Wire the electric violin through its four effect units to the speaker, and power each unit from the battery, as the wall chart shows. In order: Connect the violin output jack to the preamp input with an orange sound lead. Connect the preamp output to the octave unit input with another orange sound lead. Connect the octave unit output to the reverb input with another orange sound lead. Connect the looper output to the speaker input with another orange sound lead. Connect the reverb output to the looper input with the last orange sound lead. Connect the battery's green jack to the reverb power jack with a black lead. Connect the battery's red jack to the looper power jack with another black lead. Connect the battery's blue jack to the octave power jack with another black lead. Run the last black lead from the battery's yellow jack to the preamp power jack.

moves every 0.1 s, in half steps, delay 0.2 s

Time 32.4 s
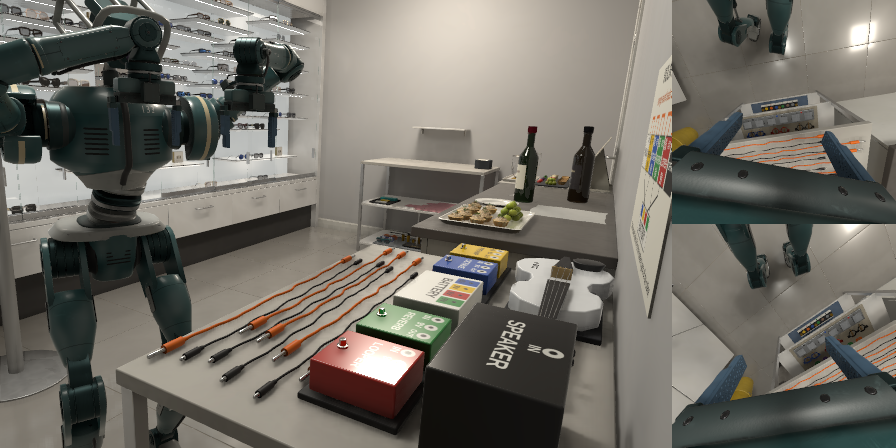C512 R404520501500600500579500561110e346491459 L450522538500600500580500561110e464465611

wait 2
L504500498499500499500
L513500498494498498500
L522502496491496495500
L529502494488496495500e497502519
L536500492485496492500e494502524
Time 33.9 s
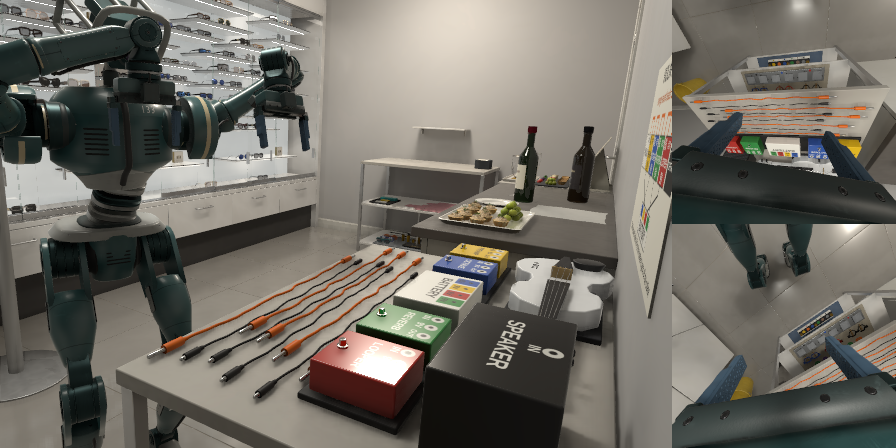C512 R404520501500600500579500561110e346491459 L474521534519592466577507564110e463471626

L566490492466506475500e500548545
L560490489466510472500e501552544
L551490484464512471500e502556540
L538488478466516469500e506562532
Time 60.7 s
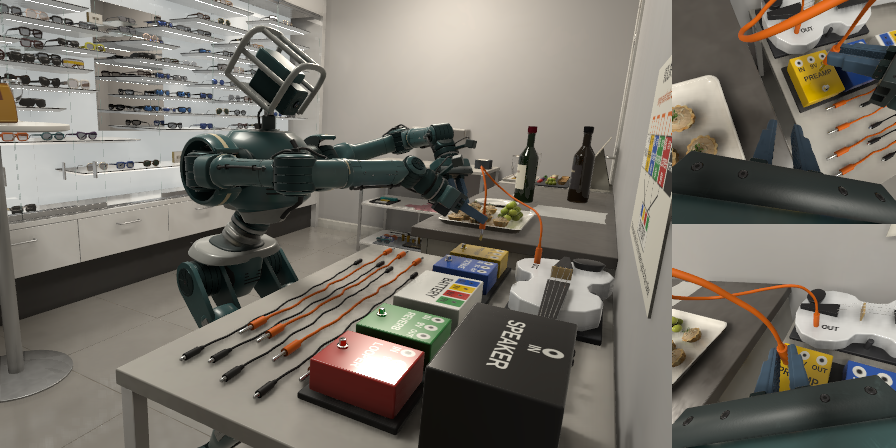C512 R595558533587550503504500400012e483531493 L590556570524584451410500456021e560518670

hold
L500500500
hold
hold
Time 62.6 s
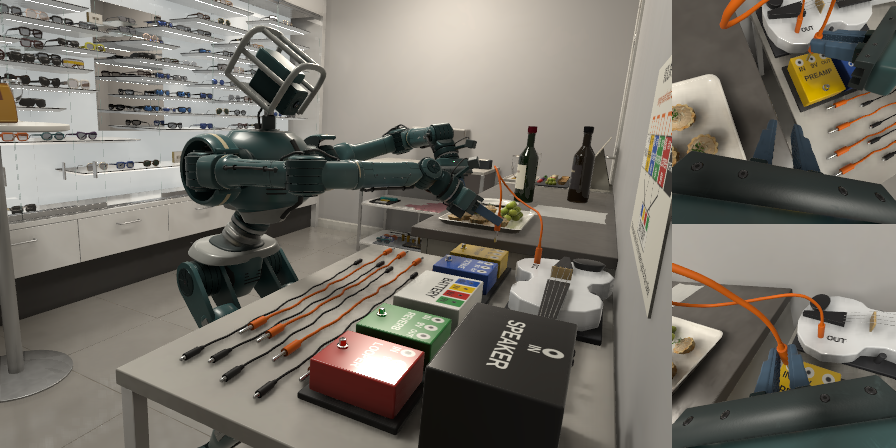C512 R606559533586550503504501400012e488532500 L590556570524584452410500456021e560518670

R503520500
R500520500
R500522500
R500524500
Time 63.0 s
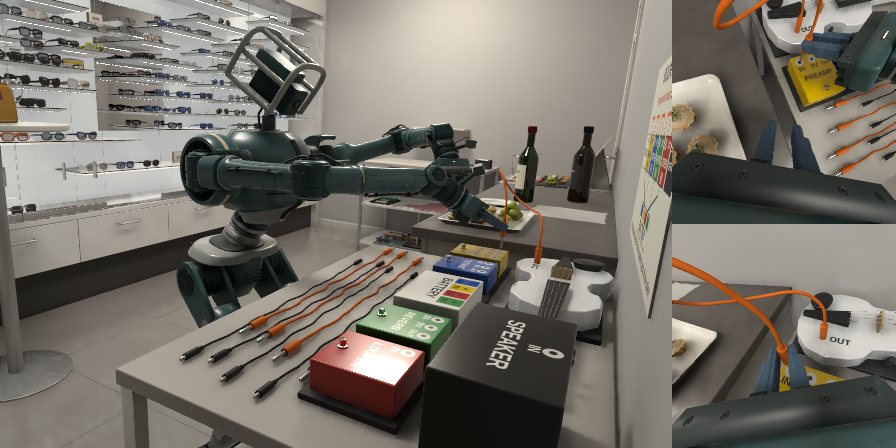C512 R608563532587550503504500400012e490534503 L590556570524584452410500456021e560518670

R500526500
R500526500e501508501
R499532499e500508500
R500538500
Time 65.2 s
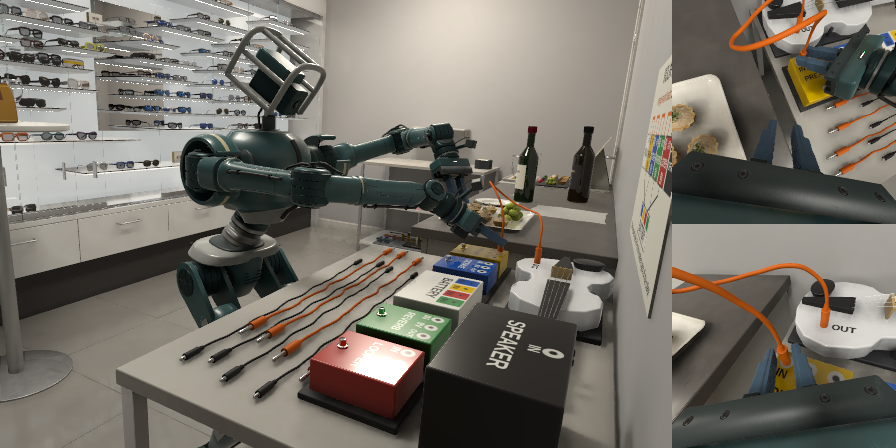C512 R608571532587550503504500400021e490538504 L590556570524584451410500456021e560519670

R489496501501500508500 L499500499503502500500
R477490499500500516500 L497496495506506502500
R462484501499500523500 L494494489510510504500
R445482505499496528495 L492494488512512505500
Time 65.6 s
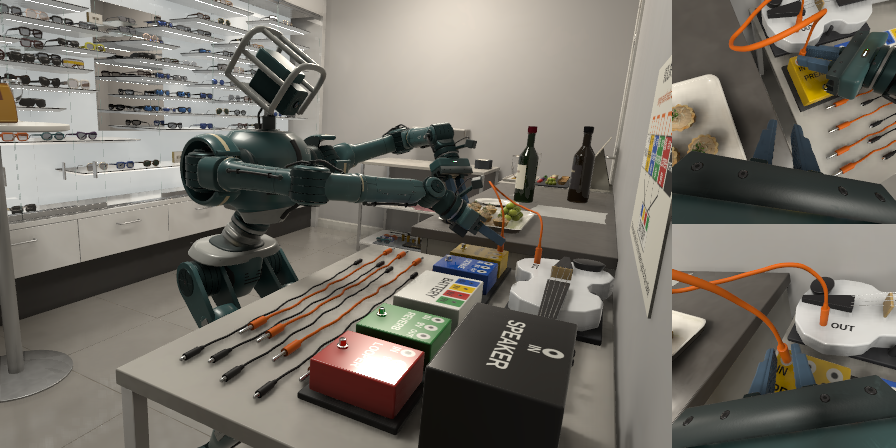C512 R606571532585553503504500400021e490537503 L590556570523585452410500457021e560518670

R433480510498490530500 L489492485514514505500e509470465
R426480512498484530500 L485494487516516506500e508468464
R419480513498480530500 L481498488519516506500
R418486499496480529500 L478506491517516505500
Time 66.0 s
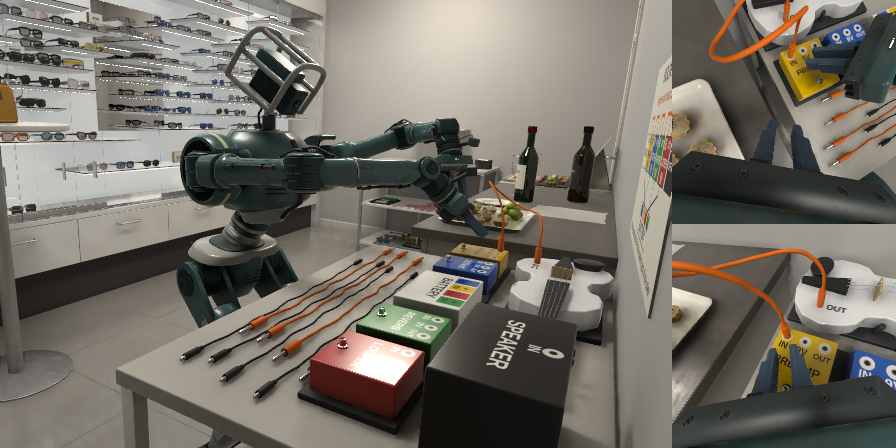C512 R594567534572569506508500400016e487530499 L588554567516590459406501466021e562514664

R418492475493482526500 L473510495519516503500
R419500452493482526500 L469512496519516503500
R421502438492482525500 L469512496519518503500
R421506430492482525500 L467514498519518503500
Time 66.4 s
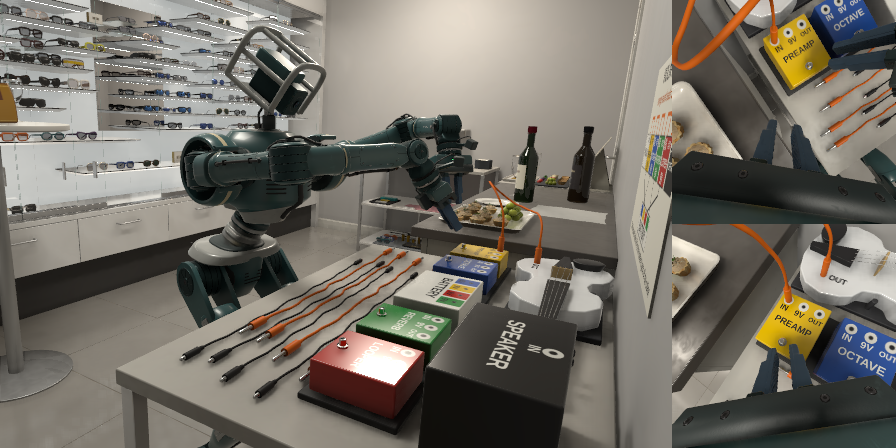C512 R577564531556582512522498402016e480525491 L583556566509595470403502477021e563509657

R419508428492482525500 L467514498520516502500
R421508427492482525500 L466512496520516502500
R422508428490482523500 L467512498519516503500
R422508428490482523500 L467514498519516503500
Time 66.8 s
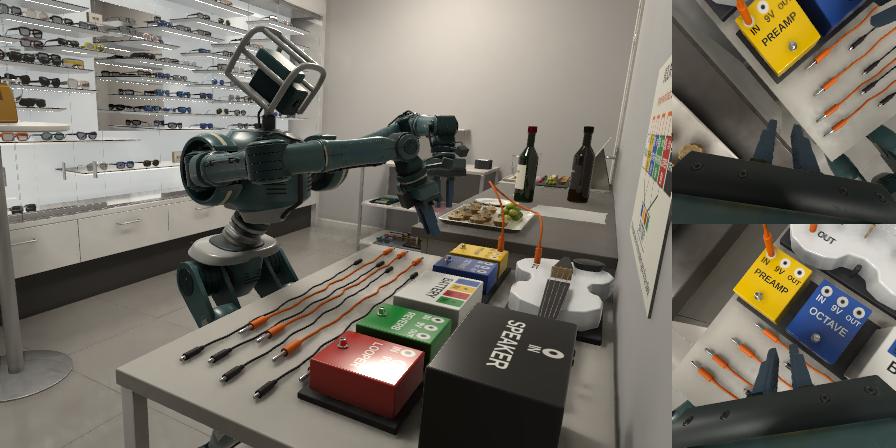C512 R560565517540591513535497406016e470524482 L576558566504599484401503490021e564506651

R421506427490482526500 L467514498519518503500
R421506427490484526500e453488477 L467514498517518502500
R422506428490484523500 L467514498518516500500
R421506427489484522500 L467514498520516499500
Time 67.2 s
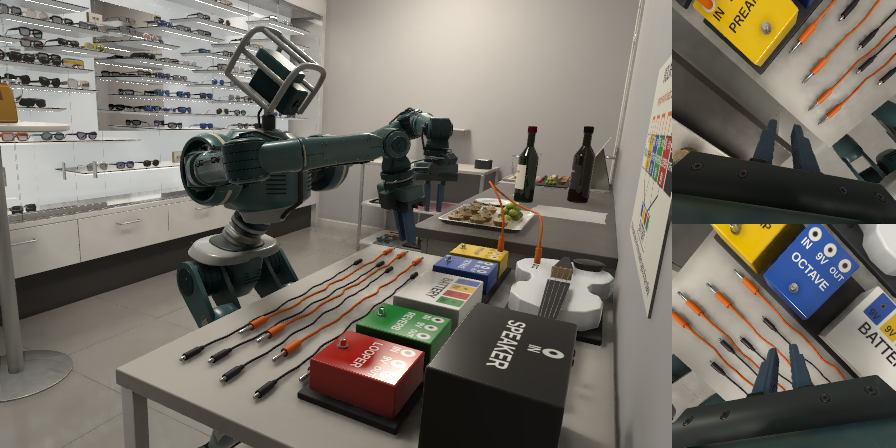C512 R543566502522597510548498412016e461523475 L569561565501600497400501503021e565504643

R421506427487484521500 L466514496518516497500
R422508428486484519500 L464514498518516497500
R424506429486484519500 L466514496518516495500
R422506428484484518500 L466514496518516495500e492482455
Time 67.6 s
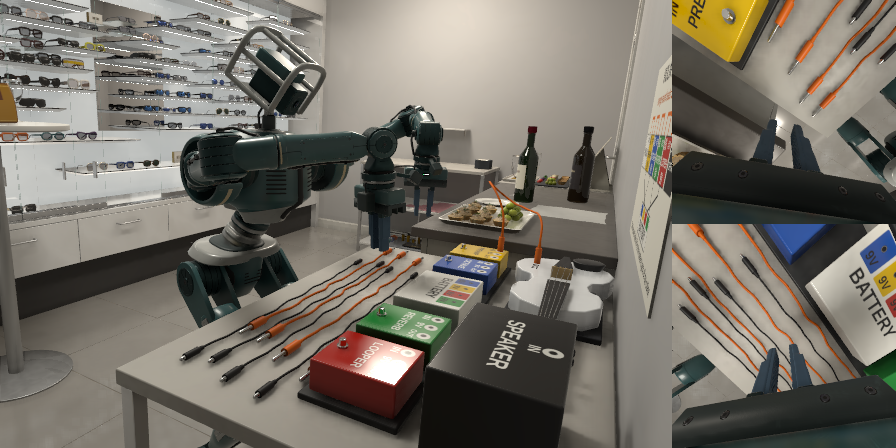C512 R526567486506600503558499419016e450522471 L562564565503599511401501515021e565501635

R422506428485484516500 L466514496517516496500
R422504431485484516500 L464514498518516497500
R424506429483484517500 L467514498520516496500
R422506428483484517500 L467514498518516495500
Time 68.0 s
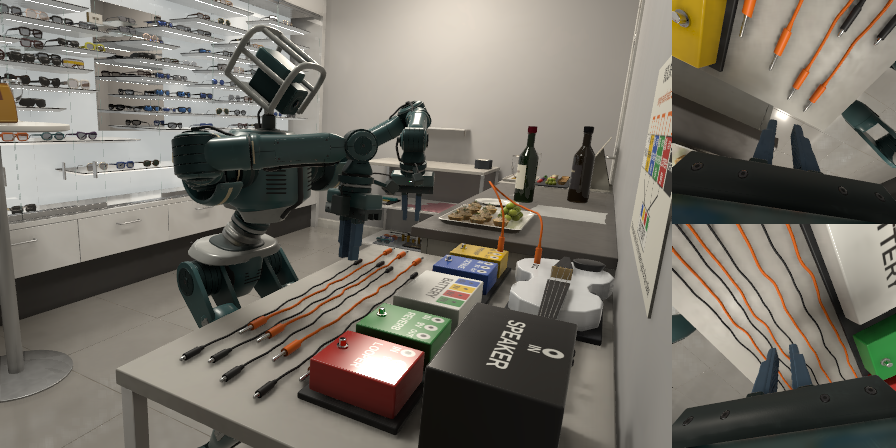C512 R510569471494600492568498427016e439521468 L554567565509597523404502527021e563498626

R422506428484484518500e447494496 L466516496517516496500
R424504429485484516500e446496498 L469520496517516496500
R424504429484484515500 L473524495514514496500
R430512438484486515500 L475530492511510497500
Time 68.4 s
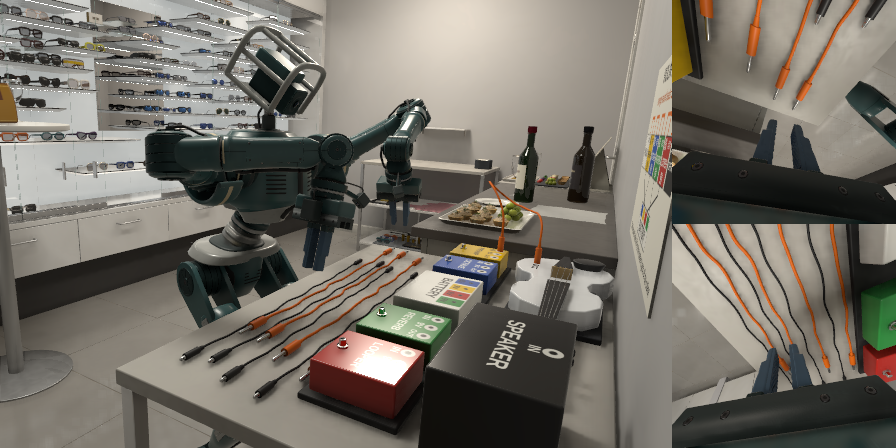C512 R493570455484596478577498436016e428521466 L547571564516592535408501539021e561497615

R442522448484486515500 L480536490510510495500
R455534460485486514500 L485536490508508497500
R467546474486488509500 L487532491507506498500
R479544484489490506500 L491524492505504497500
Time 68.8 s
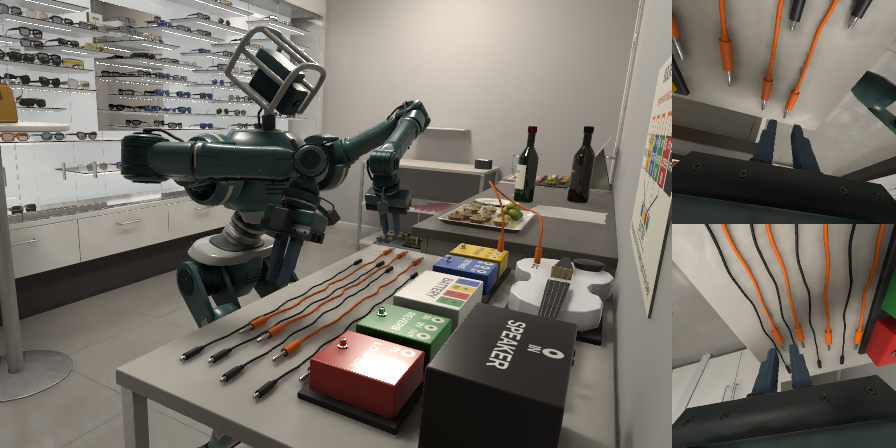C512 R479573443477591465583500445016e417523466 L542577563522589541412500547021e559499605

R487530491490494505500 L494518495503504497500
R493518496495496503500 L497510497
R497508500 L497504500
hold
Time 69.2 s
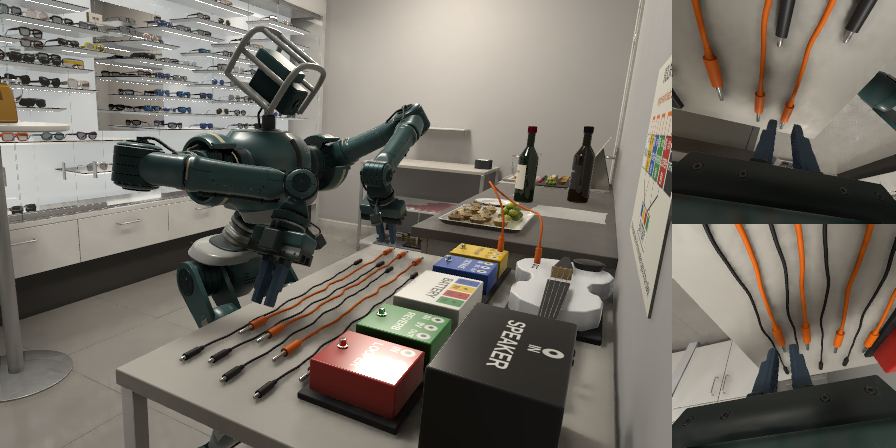C512 R474581440475587457587500450016e413527466 L541582561525587543413500549021e557502599

hold
L500500500
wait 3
R499506499 L500506500
R497512497 L501514501500502500500
R497522497 L500520503e497504492
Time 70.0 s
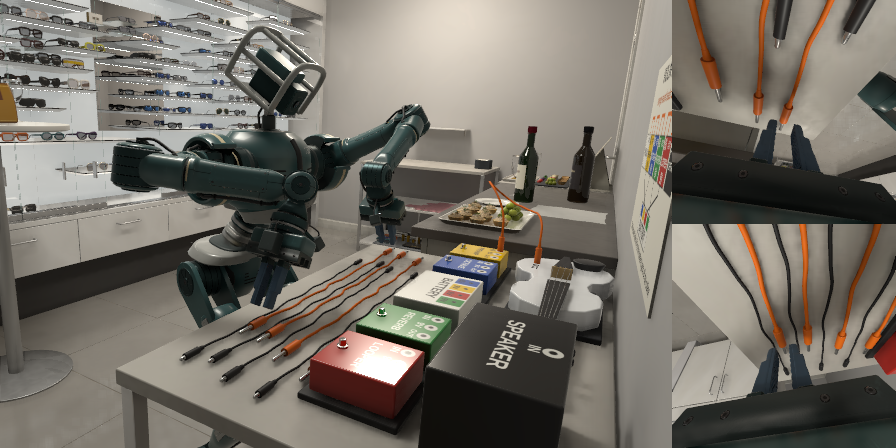C512 R474582440476587457587500451016e413527466 L540582561525587543413500549021e557502599

R497526497 L500524503501502499500
R499526499 L500524500
R500524500 L500524500
R500520500 L500518500
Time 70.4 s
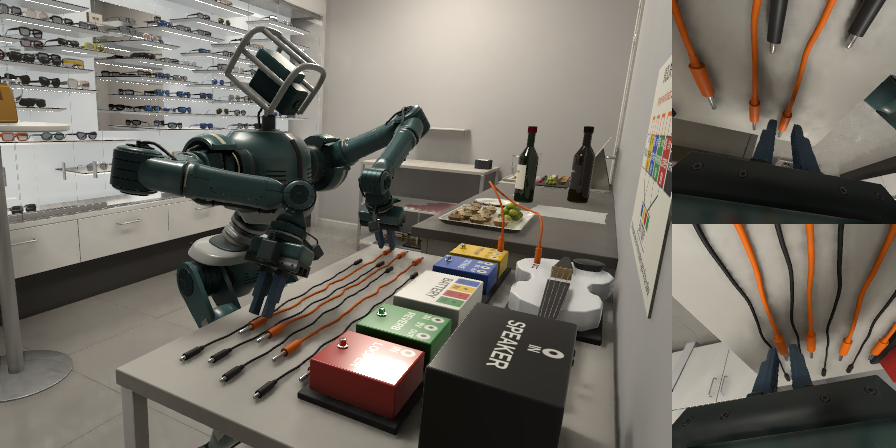C512 R474587439475587457587500451016e412529465 L540587562526586543414500551021e557503597

R500514500 L500514500
R500506500
hold
hold
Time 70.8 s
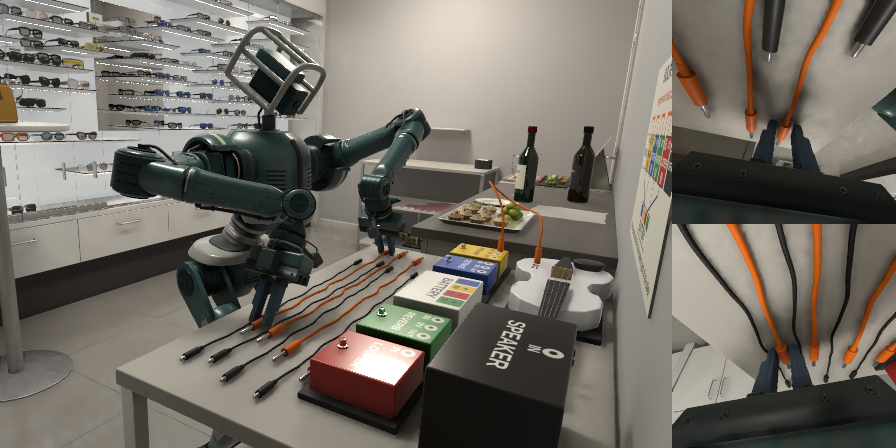C512 R474590439476587457587500451016e413530465 L540590562526586543414500551021e558505596

R500504500500500500484 L500506500500500500479
hold
hold
hold
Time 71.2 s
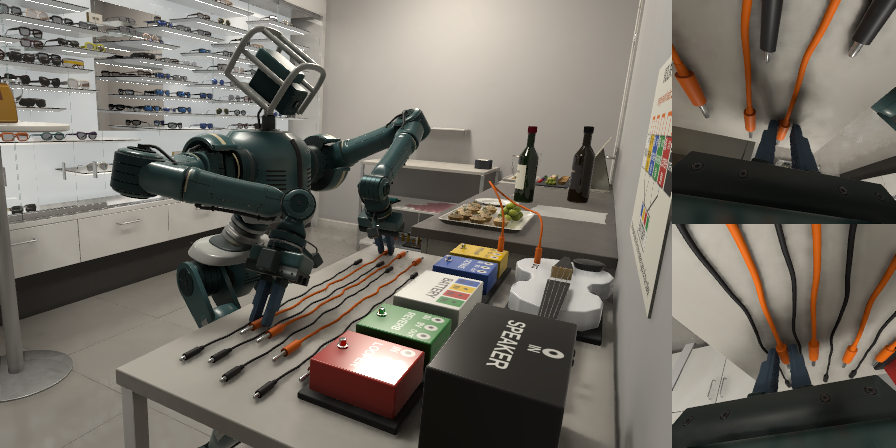C512 R474590439476587456587499451013e413530465 L540590562525586544414500551015e558505596

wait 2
R500494500 L504496498
R501484501 L505482497497500500500
R507464507504502498500 L507462498496498502500
R516450512507506495500 L508450499492494503500
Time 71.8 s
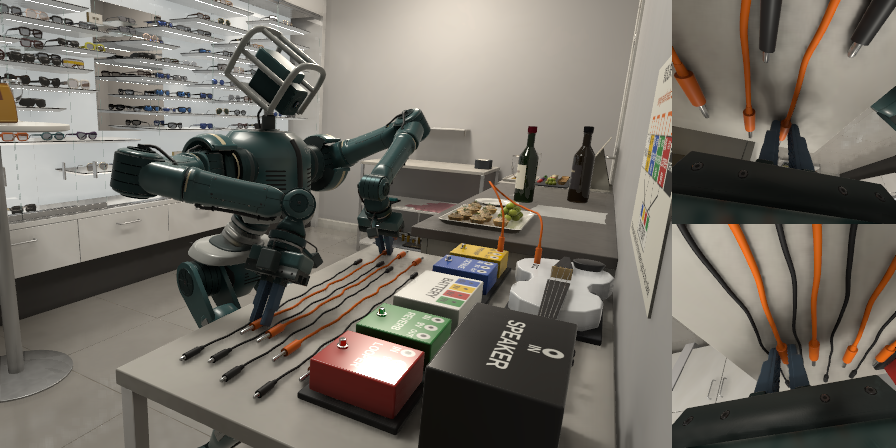C512 R474590439476587456587500451012e413530465 L540590562526586544414500551013e558505596

R532446518512512489500e521476500 L520446502485486505500
R545448524518516486500e531472501 L531448504479482508500
R553448528520520483500 L539450505475478510500
R556450531522520482500 L541452505474478509500
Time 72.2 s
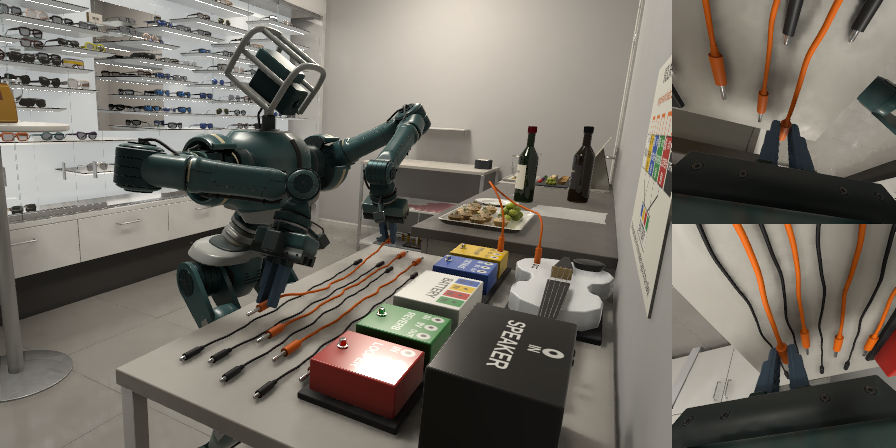C512 R477581441477590462585499447012e415527465 L543580561522590539411501546013e559500603

R556450531523520480500 L541452505474478509500
R556450531523522480500 L540450503474478509500
R554454532523522480500 L540452503474478509500
R557458535523520480500 L540456503472478507500e503502569
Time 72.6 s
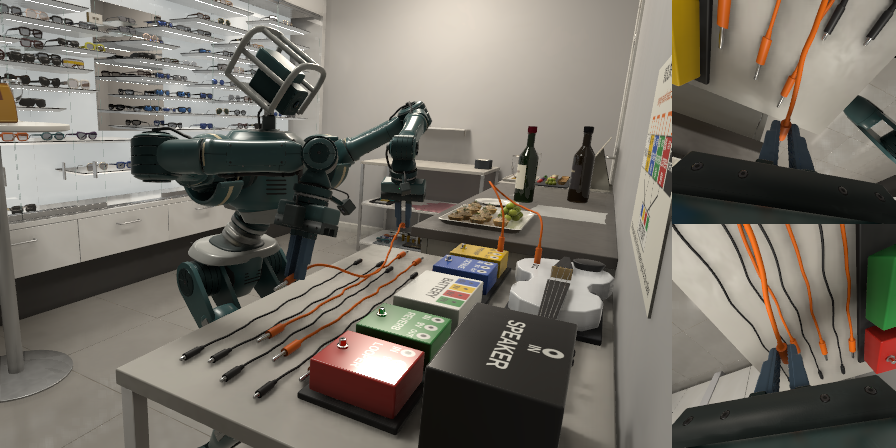C512 R489569448485597480576498435012e422522466 L551570562510597523405502531013e563499621

R561468543519520479500 L536468502472476505500e501504562
R564480551517522478500 L531478498473476500500
R566488558516522476500 L528488495474476499500
R566492561514522475500 L528492493473476497500
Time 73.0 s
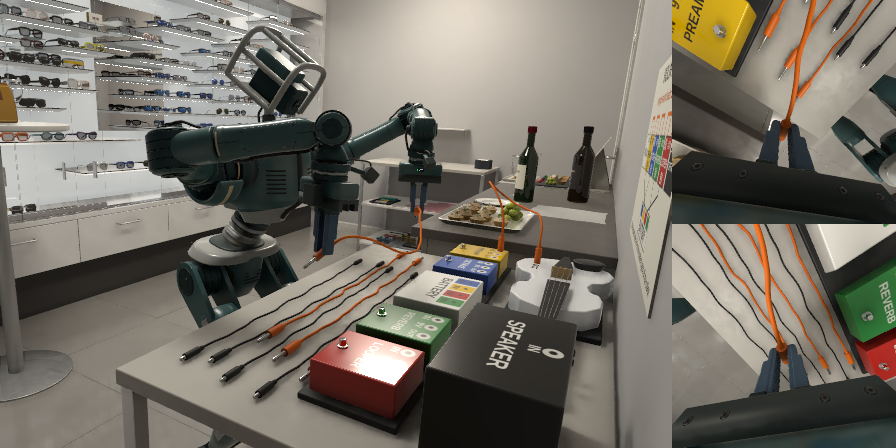C512 R501560455498600497564499423012e429520466 L559561563502600504401501514013e564500636

R566494564513524474500 L528494493473474497500
R566494564513524474500 L527496494473474497500
R567492563514522475500 L525496493473476497500
R569492564514522475500e519502503 L526494491471476496500
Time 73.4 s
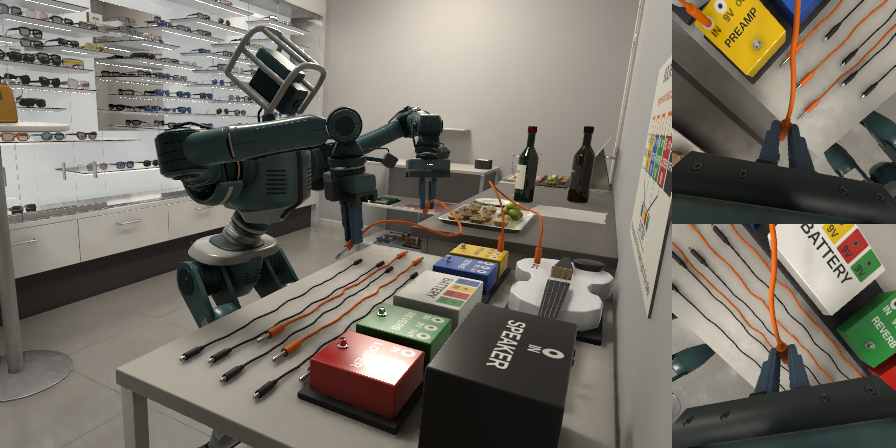C512 R516558469516598507550498413012e433521467 L565559561504599485400503495013e564503645

R569494561513522474500e516500503 L526494491471476496500
R570494560511522472500 L528496490471476496500
R577498555511520472500 L530498476473476495500
R584500550510516471500 L530500460473478492500
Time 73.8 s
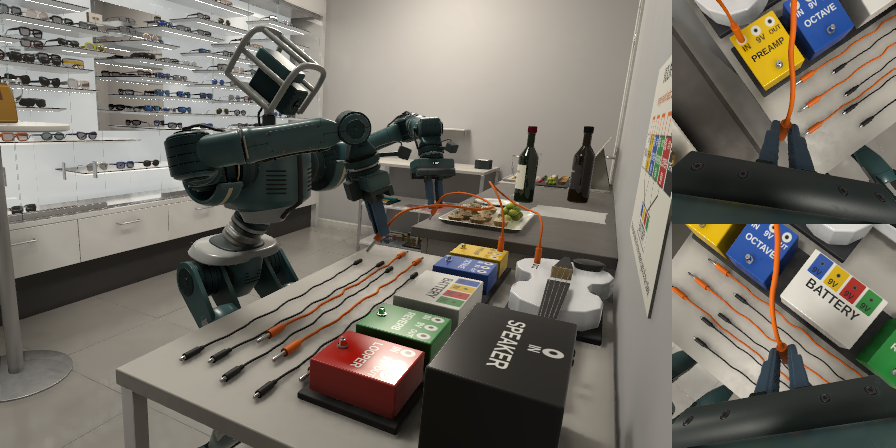C512 R530557482536593512534499406012e437521467 L571558559511593465403502476013e564507654

R588500546505516470500 L532502446472482486500e505496483
R591502546504516469500 L534502437471482485500e507492471
R592502544505514467500 L534502431471482485500
R592504538505514467500 L534502431471482485500
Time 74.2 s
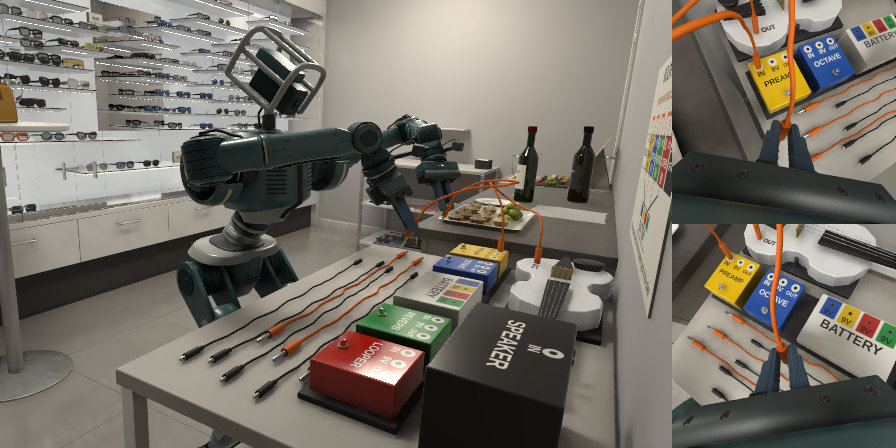C512 R548557493555583511521500402012e445523469 L577558551522583450408501461013e564509654

R588504530504512469500 L534504434471486485500
R582504522502508470500 L536504438474490485500
R573504508503506473500 L538504442474494485500
R562506499503502473500 L536504447476498484500
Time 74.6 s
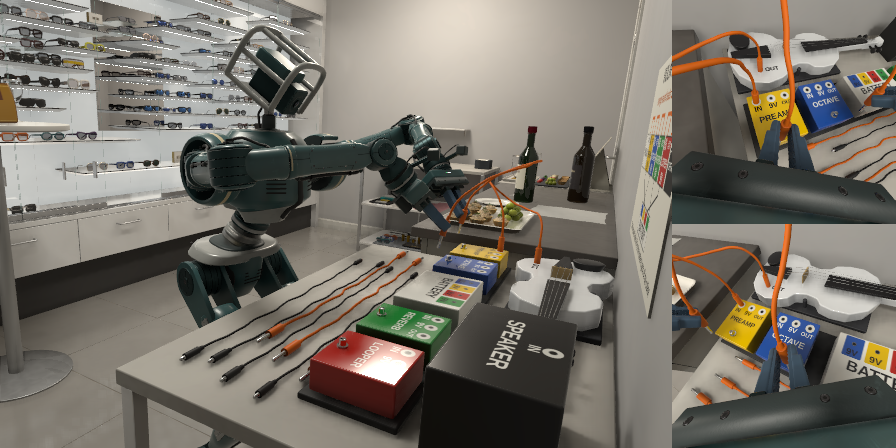C512 R567557502574567508511500401012e456527472 L584558536537568437414501450013e567509646

R547504496500500479500e517518507 L529504461484500488500e510522477
R529502494499500486500 L517502475488500492500e505510483
R514498496 L509500490e502506491
L504500496
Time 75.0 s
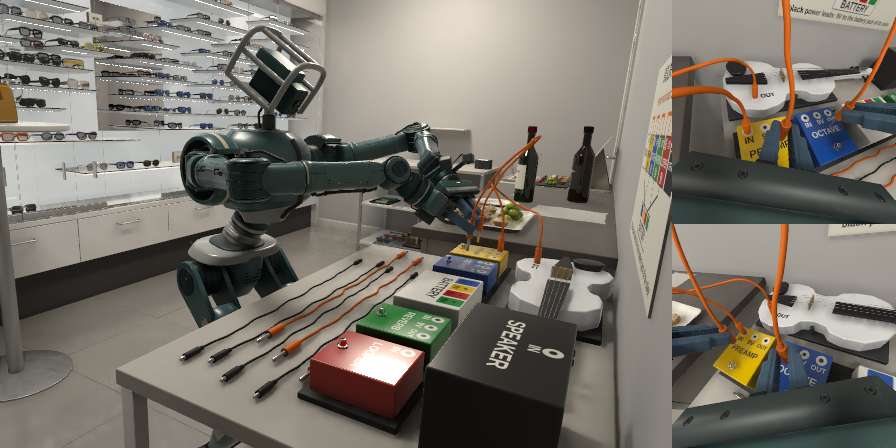C512 R581558503585553508509501400012e462532475 L591559525544553428415500448013e570514639

R501500499
hold
L500500500
hold
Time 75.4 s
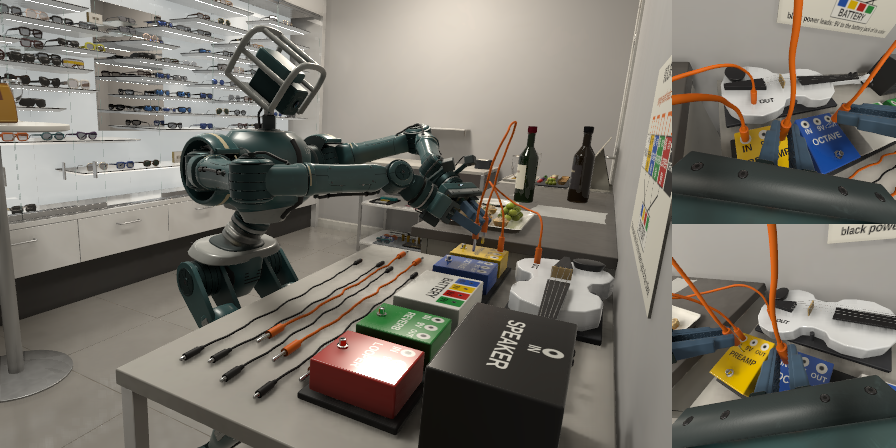C512 R583558503586550508509500400012e463532476 L592559524545550426415500448013e570515638

hold
hold
hold
hold
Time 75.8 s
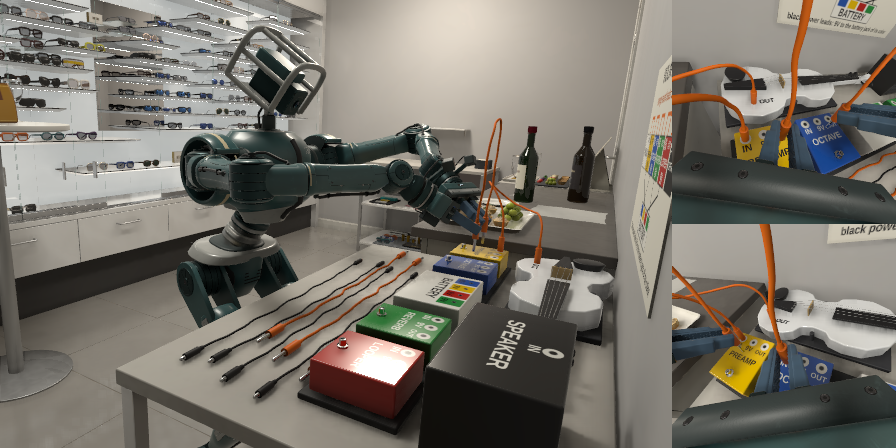C512 R583558503586550508509500400012e463532476 L592559524545550426415500448013e570515638

hold
hold
hold
hold
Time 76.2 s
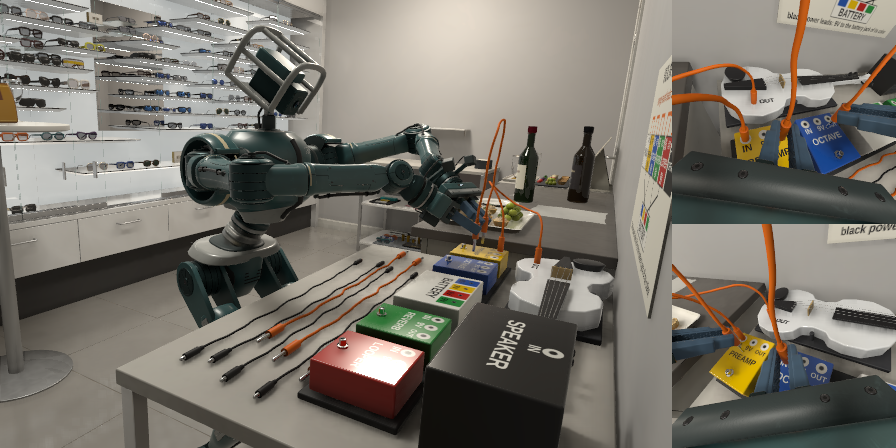C512 R583558503586550508509500400012e463532476 L592559524545550426415500448013e570515638

hold
hold
hold
R514502502 L508500488
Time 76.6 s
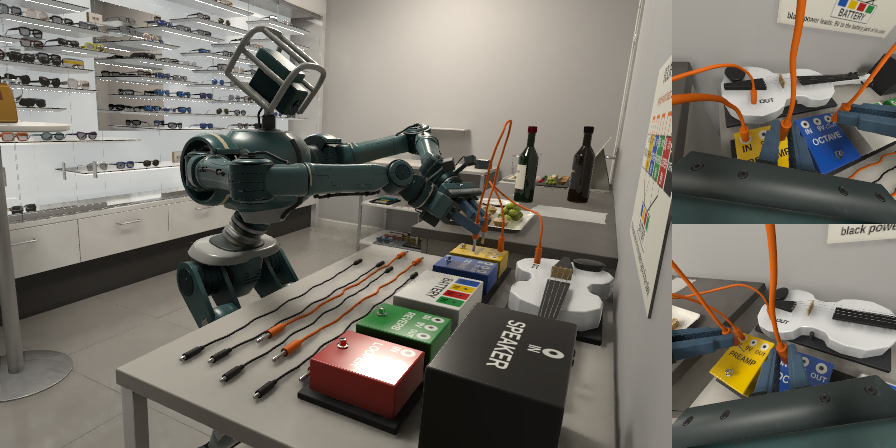C512 R583558503586550508509500400012e463532476 L592559524545550426415500448013e570515638

R529504504 L514502475
R541510505 L521506465
R544510504 L522508460
R531514504 L515512471
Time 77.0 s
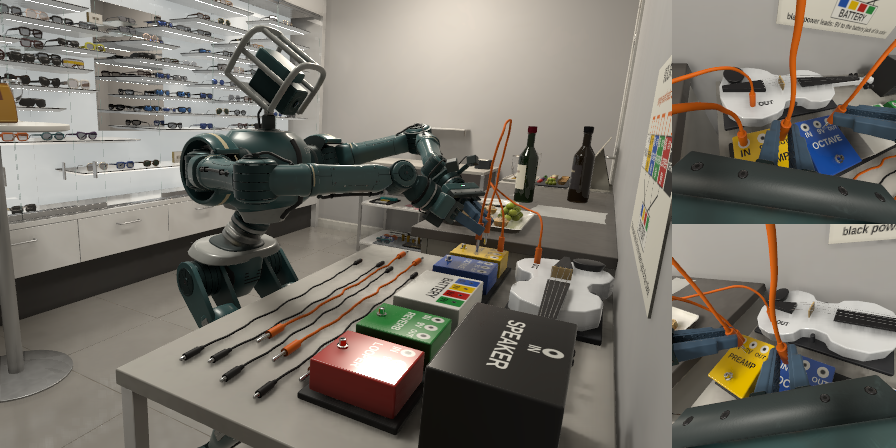C512 R585558503586550508509500400012e466533477 L594559521545550426415500448013e570515635

R514516502 L509516487
R503518500 L503518497
R500518500 L501518499
R500520500 L500520500
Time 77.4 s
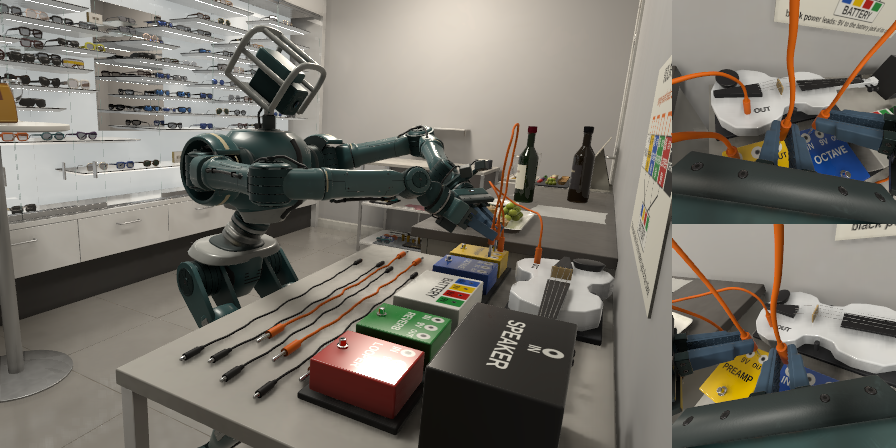C512 R592561504586550508509500400012e472535482 L597562515545551426415500448013e571517629

R500522500 L500520500e501506499
R500524500 L499522501
R500524500 L500526500
R500526500 L500528500
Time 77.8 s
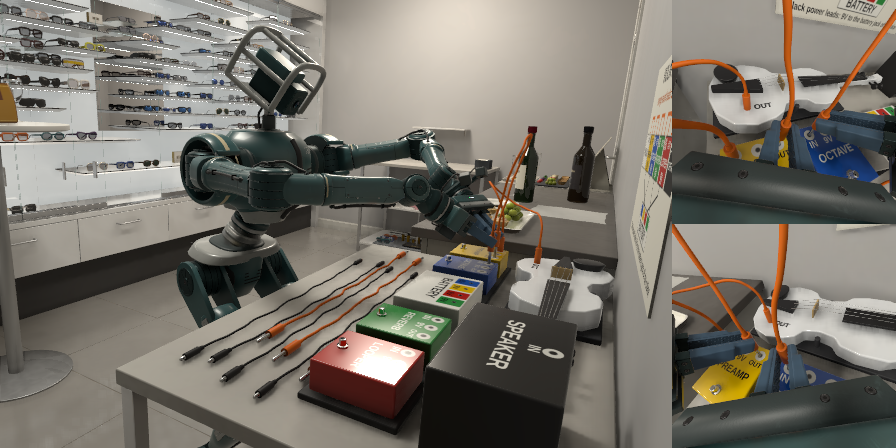C512 R592566504586550508509500400012e472537482 L597566515545550426415500448013e571519629

R499532499500500500500 L501534501
R500538500 L501534501
R500538500 L501540501
R501542499 L501546501
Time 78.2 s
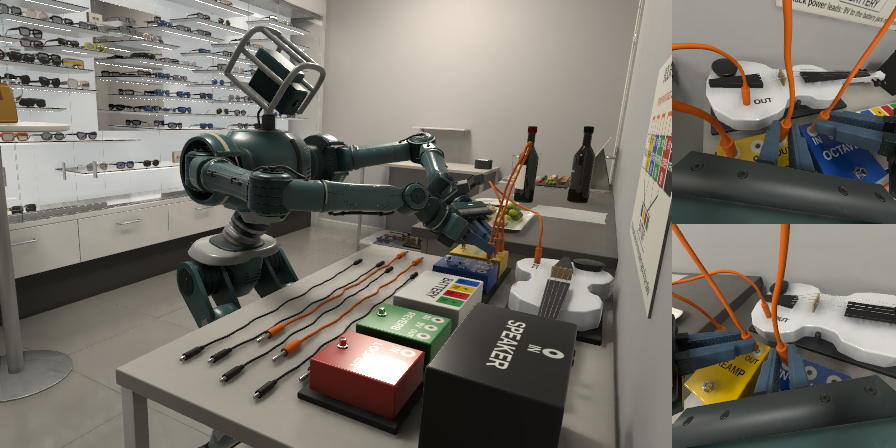C512 R592569504587549507509500400012e471540481 L597570515546549426415500448013e572522628

R501544499 L501540501506500502500
R500530500 L501532501
hold
hold
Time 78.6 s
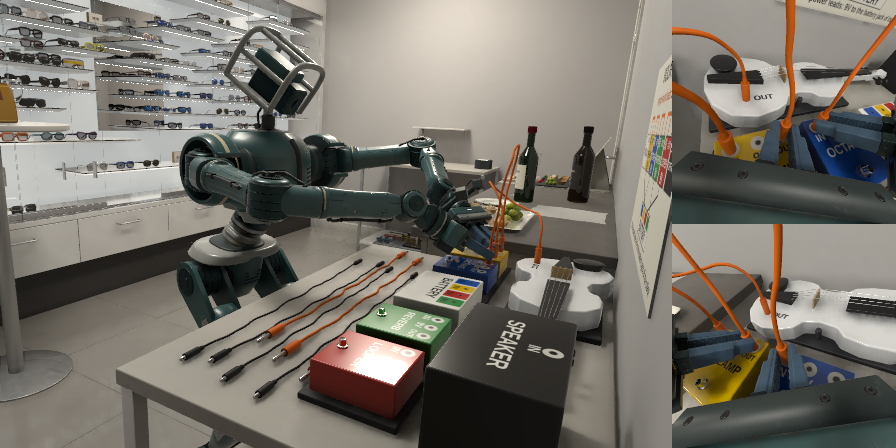C512 R592572504588547508509500400012e471542481 L597572515546548425415500448013e573525628

hold
R500514500 L501516501e498488493
R500504500 L501502501e497480495
R500500500 L501498501e497484497
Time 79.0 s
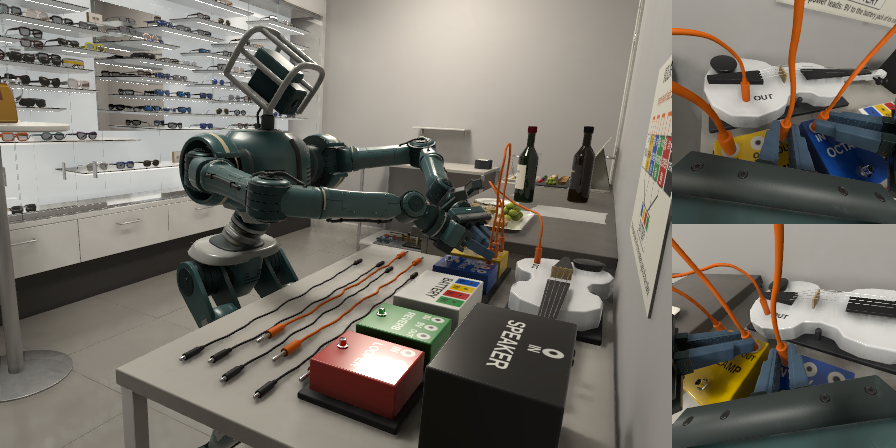C512 R592572504588547508509500400012e471542481 L597572515546547425415501448013e573526628

R500498500 L501496501e499490499
R500496500 Le499492499
hold
hold
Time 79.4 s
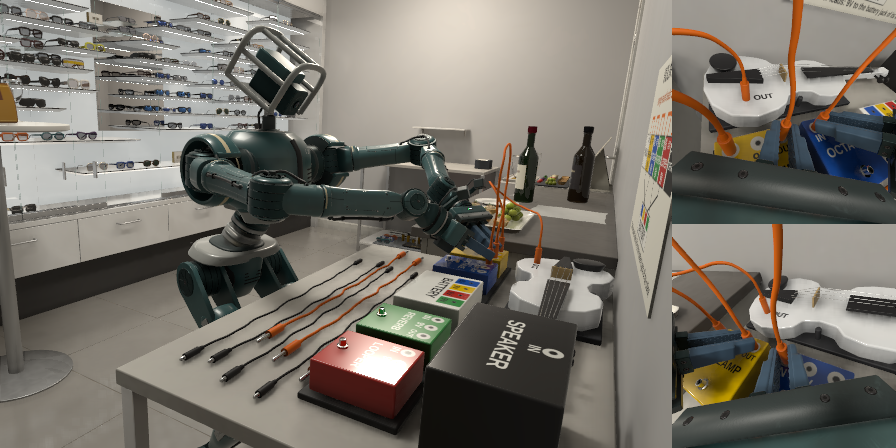C512 R592572504586550508509500400012e471541482 L597572515545550426415500448013e572523628

hold
hold
hold
hold
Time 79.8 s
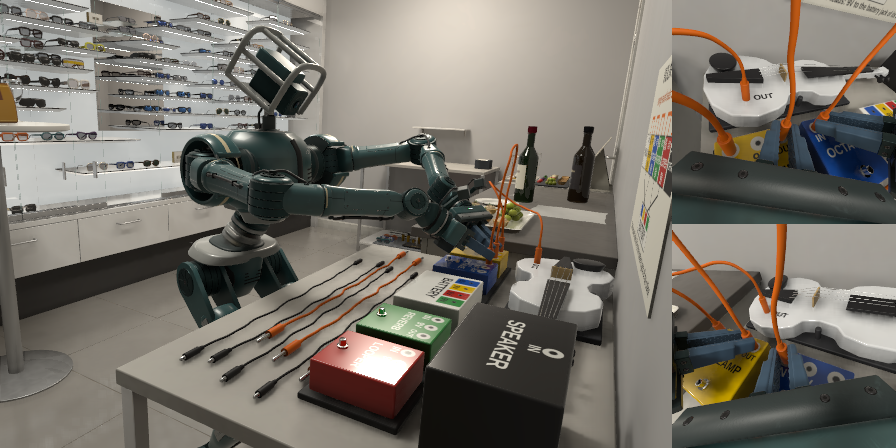C512 R592572504586550508509501400012e472541482 L597572515545550426415500448013e572523628

hold
hold
R500496500499500499510 L500496503500498500510
R500496500499500499509 L500496503500498500508
